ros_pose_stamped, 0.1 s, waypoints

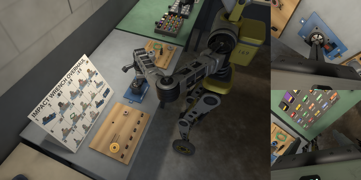R 330 -431 189, 0 0 -100, -50 -87 0, 110. L 396 280 99, 0 0 -100, 50 -87 0, 2. Base. Camera 131 927 911, 25 -56 -79, -91 -41 0
right_pose: {position: {x: 0.3296, y: -0.4309, z: 0.1890}, orientation: {x: -0.966, y: 0.259, z: -0.001, w: 0.001}}
right_gripper: {position: 0.1100}
left_pose: {position: {x: 0.3956, y: 0.2805, z: 0.0990}, orientation: {x: 0.966, y: 0.259, z: -0.001, w: 0.002}}
left_gripper: {position: 0.0020}
base: {forward: 0.0000, left: 0.0000, turn_left: 0.000}

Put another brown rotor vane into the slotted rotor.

right_pose: {position: {x: 0.3294, y: -0.4309, z: 0.1893}, orientation: {x: -0.966, y: 0.259, z: -0.001, w: 0.001}}
left_pose: {position: {x: 0.3956, y: 0.2804, z: 0.0900}, orientation: {x: 0.966, y: 0.259, z: 0.003, w: 0.001}}
left_gripper: {position: 0.0000}
base: {forward: -0.0002, left: 0.0000, turn_left: 0.000}
